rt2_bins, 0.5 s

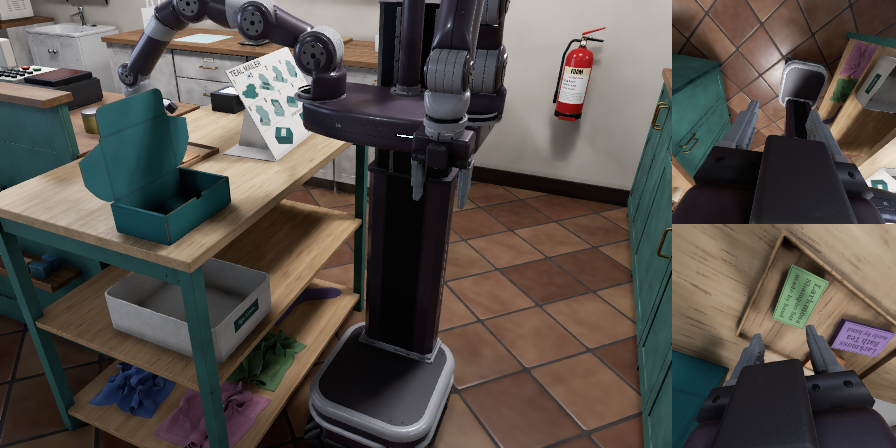R 182 -690 68, 2 -2 -100, -76 -65 0, 60. L 361 208 200, -11 0 -99, 0 -100 0, 70. Base. Camera 1185 407 602, -78 -39 -49, -44 90 0

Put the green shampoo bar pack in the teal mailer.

0 129 107 133 127 126 56 64 128 128 128 128 128 128 66 128 128 128
